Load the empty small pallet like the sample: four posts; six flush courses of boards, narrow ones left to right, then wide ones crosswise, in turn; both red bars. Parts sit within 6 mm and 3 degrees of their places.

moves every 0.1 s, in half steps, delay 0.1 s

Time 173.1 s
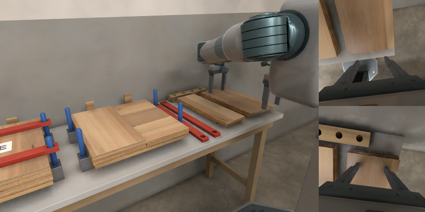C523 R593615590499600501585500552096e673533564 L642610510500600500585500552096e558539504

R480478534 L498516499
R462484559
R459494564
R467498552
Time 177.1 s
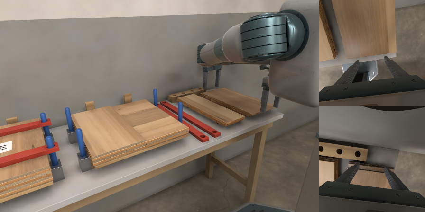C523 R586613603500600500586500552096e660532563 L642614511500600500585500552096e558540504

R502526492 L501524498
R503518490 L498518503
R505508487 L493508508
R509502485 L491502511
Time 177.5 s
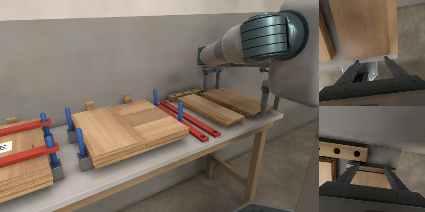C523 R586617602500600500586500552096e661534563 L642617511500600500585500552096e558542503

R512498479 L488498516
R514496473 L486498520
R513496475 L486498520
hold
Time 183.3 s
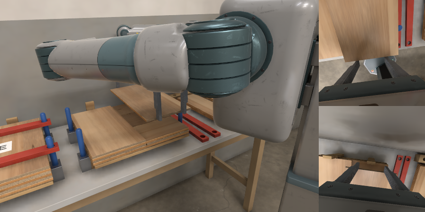C523 R458585523498600504586500551096e544519527 L512586433503600496586499551096e437525395

R511586486 L497580517
R511572486 L499564513
R509552485495498497500 L496548511
R502532485 L490530513
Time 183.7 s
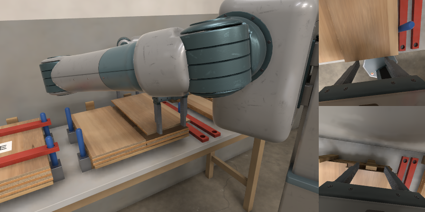C523 R458599523499600502586500552096e544526527 L512600434502600498586499552096e438534394

R498520487 L485516514
R497512486 L483508513
R499508486 L486504512
hold
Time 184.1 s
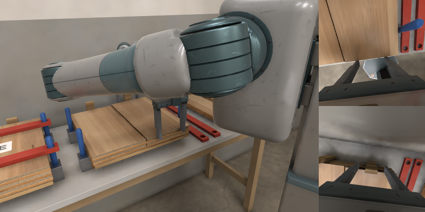C523 R457603524498600502586500552096e543527526 L511604435502600498586499552096e438536393

hold
hold
R500498496 L500496500
R493492503 L506490490
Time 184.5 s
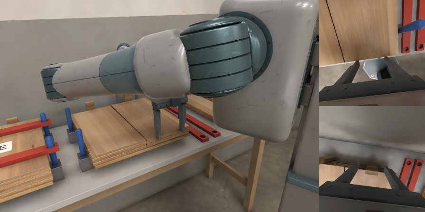C523 R457604524499600502585500552096e543527525 L511604435501600499585500552096e438536393

R493468508 L506466485
R492440505 L510442487502498501500e495460509
R486424489500492500500 L521426496500490500500e503452523
R476424470500480500500 L540426503500482500500e516456540
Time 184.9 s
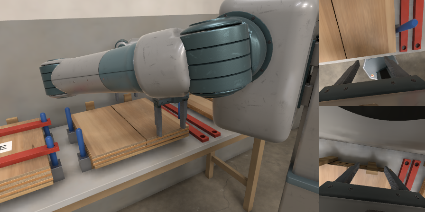C523 R455596524500600501585500553096e541523525 L513596433500600500584499554096e438531395

R462444447500468500500 L562446509500470500500e537474559
R455470431501462498500 L574472516500462500500
R454490421501458498500 L578490521500458500500
R458498422500460500500 L573498522500460500500
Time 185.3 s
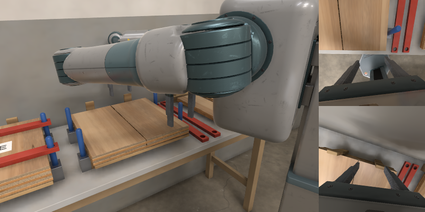C523 R448589514500600501571500570096e533520520 L524589436500600500571499570096e446528406

R469498435500468500500 L557498518500468500500
R480498451500478500500 L540498515500478500500
R489498472500488500500 L523498509500488500500
R497498486
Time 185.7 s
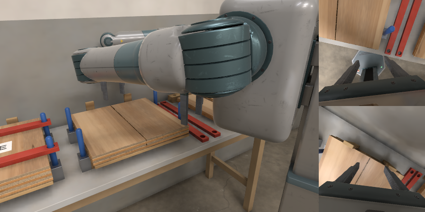C523 R443589505500600501560499580096e528520516 L532589439500600500559500580096e453529414

hold
hold
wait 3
R503498499
hold
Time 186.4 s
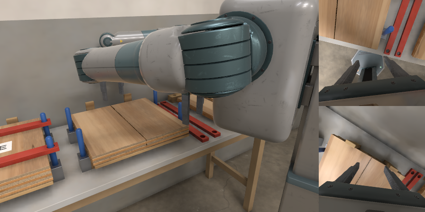C523 R443589505500600500559500581096e528520516 L533589440500600500559500581096e453529414

hold
hold
B500499499
B499493491
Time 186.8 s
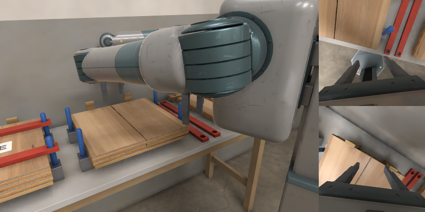C523 R444590505500600500559500581096e528520516 L533589440500600500559500581096e453529414

B498482477
B496470461
B495459448
L509500505 B493451437
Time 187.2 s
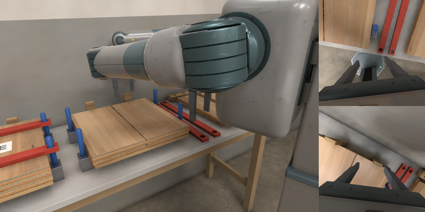C523 R465590526500600501567499574096e551520529 L547589452501600500567499574096e466529435

B492447432
B492447431
B493451434
B493457442
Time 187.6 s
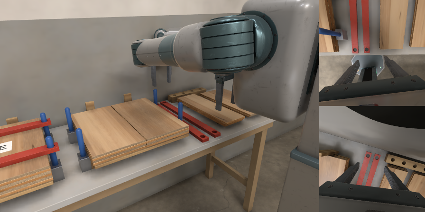C523 R516590561500600500581500559096e599520546 L581589472500600500581500559096e497529471

B495465453
B497476468
B499489485
hold
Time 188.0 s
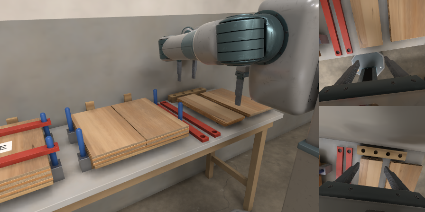C523 R543589574499600500586501550096e624520550 L599589479499600500586501551096e514529486

hold
L499498497501500498500
hold
hold
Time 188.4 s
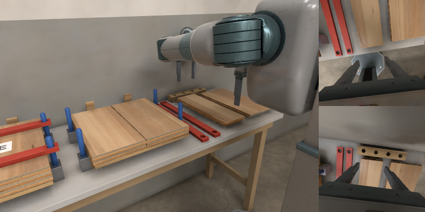C523 R541590573500600500586500551096e623520550 L597589478501600500586499551096e514529486

hold
hold
hold
hold
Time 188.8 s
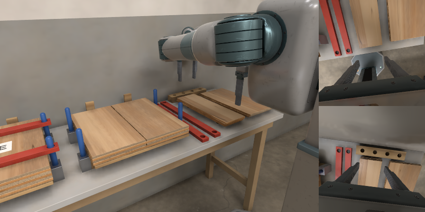C523 R541590574500600500586500551096e623520551 L597589478501600500586499551096e514529486

hold
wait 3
R501508494 L499508497
R504522489 L500516500
R510546480 L500526500
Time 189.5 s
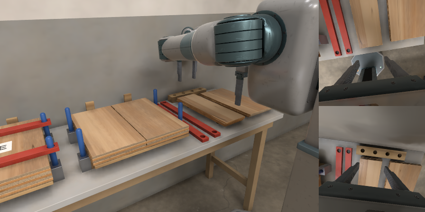C523 R542590573500600500586500551096e624521551 L597590478500600500586499551096e514530486

R512566472500498500500 L499528502
R514580469 L499530502
R514586469500498500500 L499528502500498500500
R512582472 L499528502
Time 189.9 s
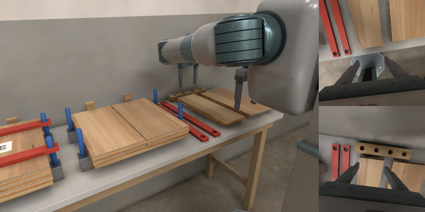C523 R544602569500600500586500551096e627528550 L597595479500600500586500551096e513534485

R510576480 L500530500
R504558489 L499530502
R501544494 L499530502
R500524496 L499528502
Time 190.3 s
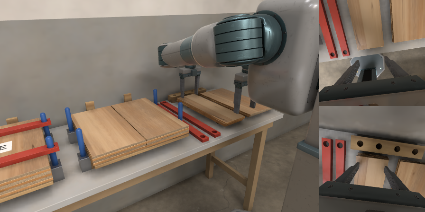C523 R545615566500600500586500552096e627534549 L597601480500600500586500551096e513537484

R502512492 L498530499
R508512486 L499530502
R512514479 L498530503500498500500
R515514474 L499530502
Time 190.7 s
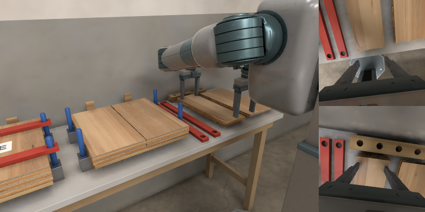C523 R545615566500600501586500552095e628534550 L597606480500600500586500551096e513541483

R516512472 L500528500
R513510482 L500528500
R509506489 L497524501
R506498494 L497516501
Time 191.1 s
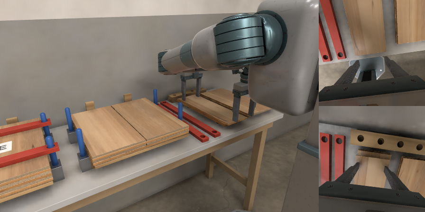C523 R547615562500600500586500552095e630535550 L597612480500600500585500552096e513544482

R503488499
R491482515
R477480535 L502498497
R466486550
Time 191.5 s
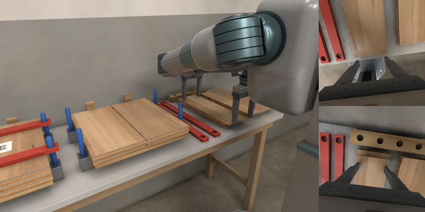C523 R547614564500600500586500552096e629533550 L597613481500600500585500552096e513545482

R465494556
R470498547
R478498533
R487498518
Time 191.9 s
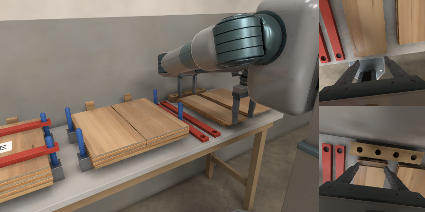C523 R541613573500600500586500552096e621533548 L597613481500600500585500552096e513545482

hold
hold
hold
hold
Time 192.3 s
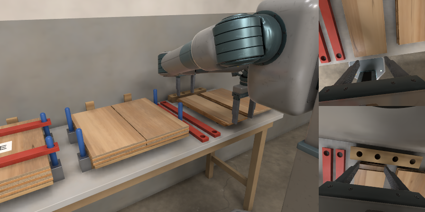C523 R540613575500600500586500552096e619533547 L597613481500600500585500552096e513545482

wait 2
R499510497 L499512497
R499520497 L498522499
R500524496 L496526500
R502518492500498500500 L494518506
